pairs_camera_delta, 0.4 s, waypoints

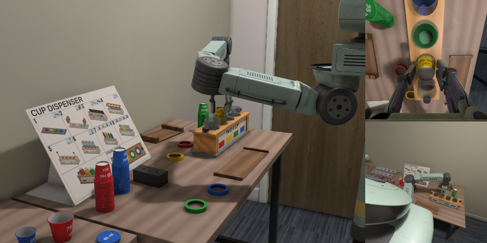R 147 -46 1531, 1 96 27, 87 13 -48, 48. Base. Camera 507, -1 -96 -26

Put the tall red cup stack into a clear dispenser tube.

position x=-1 y=-18 z=-6 grip=+9 | base forward=+0 left=+0 turn_left=+0.0
